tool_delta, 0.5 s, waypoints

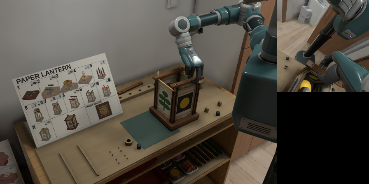R 230 633 990, -2 100 -2, 52 -1 -86, 15, tips 16 30 124, 24 60 125, 6 60 125, -10 43 56, -22 42 51. Base. Camera 881, 0 58 82, 100 0 0

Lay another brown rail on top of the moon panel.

R500499513500500499486t503523492i498490496m500490495r500500500l501499501
